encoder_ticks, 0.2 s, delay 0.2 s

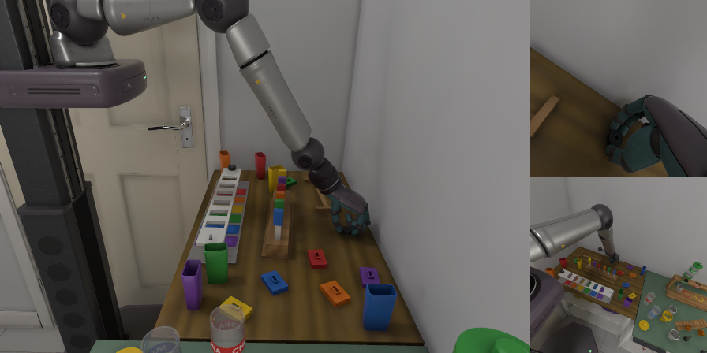R joints 21 87 11 64 -3 -6 -16, 683 -129 15, 0 0 -100, 100 -10 0, 21, tips 15 29 124, 24 65 125, 6 65 125, -10 40 65, -21 39 59. Torso joints 946. Camera 438 -843 493, 4 91 -42, 100 -4 1
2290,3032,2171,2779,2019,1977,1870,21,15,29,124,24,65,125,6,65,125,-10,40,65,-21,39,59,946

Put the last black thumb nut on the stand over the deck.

2293,3003,2170,2809,2020,1975,1871,3,17,48,119,23,55,123,6,55,122,-10,40,61,-21,40,55,946
